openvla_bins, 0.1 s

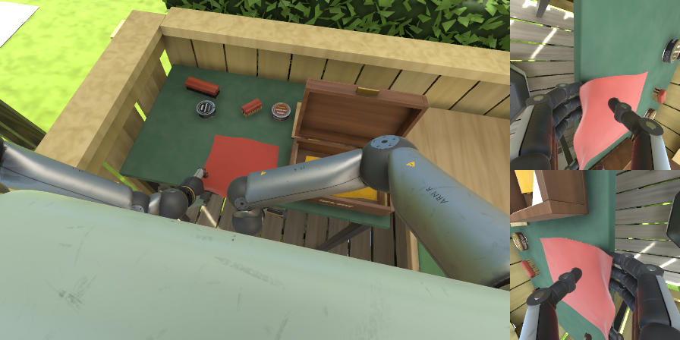R 10 84 805, 11 -14 98, -17 97 16, 38, tips 0 -29 145, 23 27 147, 0 27 147, -23 26 147. L -171 48 824, 13 -15 98, 16 -97 -17, 38, tips 0 29 145, 23 -27 147, 0 -27 147, -23 -26 147. Base. Head 12 64. Camera 795, 0 -44 -90

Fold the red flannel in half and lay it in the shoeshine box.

128 128 128 128 128 128 58 128 129 128 128 127 128 128 127 128 128 127 128 128 128 128 128 128 128 57 128 127 128 128 129 128 128 129 128 128 129 128 128 128 128 128 128
